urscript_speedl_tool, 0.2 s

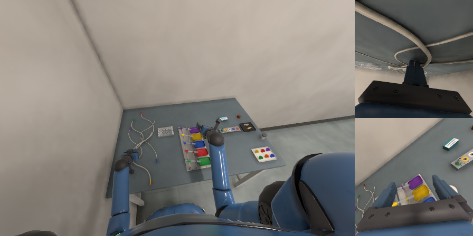R 188 648 498, -3 58 82, 95 28 -16, 94. L -312 811 398, -4 69 72, -100 0 -5, 4. Base. Camera 1650, 0 74 67, 100 0 0

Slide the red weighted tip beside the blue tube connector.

speedl(in_tool([0.000, 0.000, 0.000, 0.00, 0.00, 0.00]), a=5) # right
rq_move(0) # right
speedl(in_tool([0.000, 0.000, 0.000, 0.00, 0.00, 0.00]), a=5) # left
rq_move(255) # left
set_base([0.000, 0.000, 0.00])
